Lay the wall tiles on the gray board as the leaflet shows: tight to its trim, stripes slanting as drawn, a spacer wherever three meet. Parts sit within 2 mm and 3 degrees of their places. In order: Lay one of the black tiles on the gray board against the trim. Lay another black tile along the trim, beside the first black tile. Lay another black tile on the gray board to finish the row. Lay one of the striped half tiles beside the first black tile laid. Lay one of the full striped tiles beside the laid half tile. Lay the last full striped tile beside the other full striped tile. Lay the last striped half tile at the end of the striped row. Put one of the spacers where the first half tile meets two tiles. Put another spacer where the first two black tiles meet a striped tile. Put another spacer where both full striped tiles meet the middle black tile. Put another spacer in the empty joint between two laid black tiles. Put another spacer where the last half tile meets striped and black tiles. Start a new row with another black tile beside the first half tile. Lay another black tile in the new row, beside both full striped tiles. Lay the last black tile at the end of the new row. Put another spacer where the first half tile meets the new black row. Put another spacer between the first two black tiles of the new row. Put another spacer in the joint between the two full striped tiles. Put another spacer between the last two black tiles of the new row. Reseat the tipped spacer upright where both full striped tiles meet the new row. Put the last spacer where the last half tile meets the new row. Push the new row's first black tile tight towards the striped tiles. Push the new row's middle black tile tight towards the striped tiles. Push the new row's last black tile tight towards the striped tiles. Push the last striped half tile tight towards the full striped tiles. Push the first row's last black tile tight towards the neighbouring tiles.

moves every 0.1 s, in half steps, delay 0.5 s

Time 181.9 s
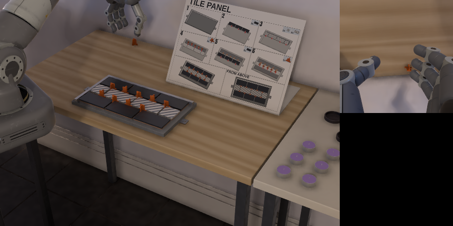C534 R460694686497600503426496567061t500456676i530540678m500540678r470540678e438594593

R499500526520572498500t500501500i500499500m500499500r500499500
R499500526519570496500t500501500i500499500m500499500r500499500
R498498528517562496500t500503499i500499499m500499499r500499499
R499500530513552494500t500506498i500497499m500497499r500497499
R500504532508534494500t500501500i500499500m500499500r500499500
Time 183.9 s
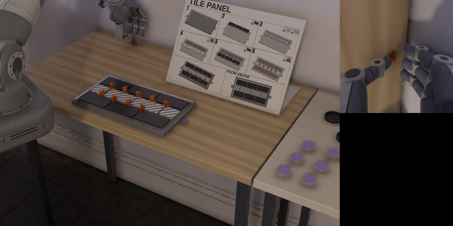C534 R461713709522592533551460577021t500478676i530521679m500521678r470520679e420600605

R503514500
R500518500
R500518500
R500510500
hold
Rt500499500
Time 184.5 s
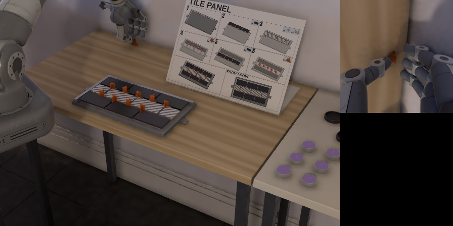C534 R462715709522592533551460577021t500478676i530521679m500521678r470520679e420601606

hold
Rt500503501i500495500m500495500r500495500
R500500500t500504501i500494500m500494500r500494500
Ri500494499m500494499r500494499
Rt500501499i500498499m500498499r500498499
Rt500504498i500498499m500497499r500498499
Rt500507497i500497499m500496499r500497499
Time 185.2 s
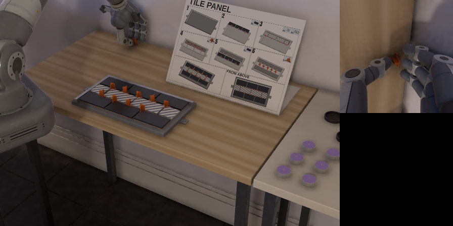C534 R462718709522592533551460577020t500478675i530521679m500521678r470520679e420603607

R500500500t500508497
Rt500506498i500497499m500495498r500497499
Rm500494498
hold
hold
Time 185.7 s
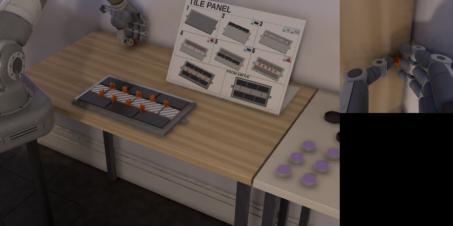C534 R462718709522592533551460577011t500482675i530515678m500516678r470514678e420603607

R500490497500502500500
R501478492500506500500
R503458473498520501500
R508442450498538501500
R513438422497558502500
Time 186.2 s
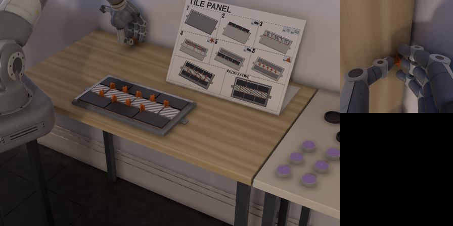C534 R462718710522592533551460577010t500484675i530512677m500516678r470511677e420603607

R517446400496572505500
R521464389496576505500
R522484383496578505500
R522496383496580505500
R522500383496580505500
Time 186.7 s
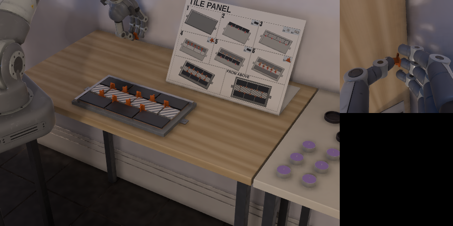C534 R463708701528592527566461564010t500484675i530512677m500516678r470511677e415595604

R522500383497578507500
R524500382497578507500
R525500384499578506500
R524502382501578504500
R524502382501578504500
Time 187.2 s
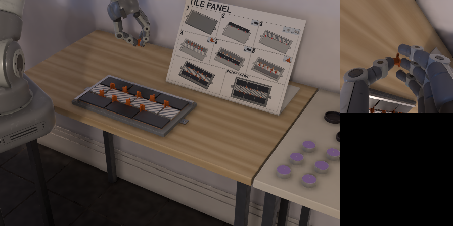C534 R470701670534594503594466502010t500484675i530512677m500516678r470511677e404583598

R526500381501580504500
R526500381502578503500
R526500381505578504500
R525500379505578504500
R526502381504576502500
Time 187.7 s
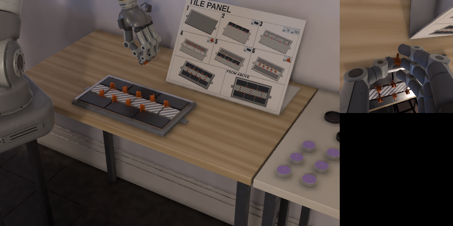C534 R476701637522596482572472437010t500484675i530512677m500516678r470511677e403578594

R524508385503576500500
R523518391503574500500m500493498
R518532411503562500500
R514538436502546499500
R506530464500526497500
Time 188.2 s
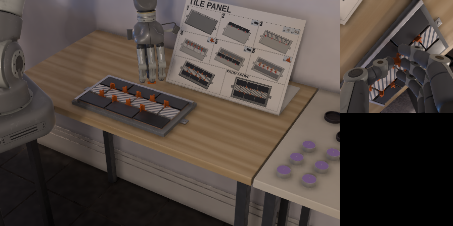C534 R484702604502597478509477403010t500484675i530512677m500516678r470511677e410573588

R502518486
R500508497500502500500
hold
hold
hold
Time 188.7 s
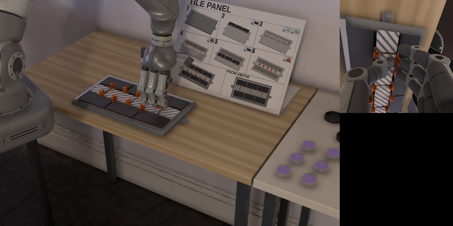C534 R489709580491598483454480413009t500484675i530512677m500516678r470511677e421575586

R499502498502496499500
R498506497503496500500
R498512497
R500518500
R500512500
R500504500
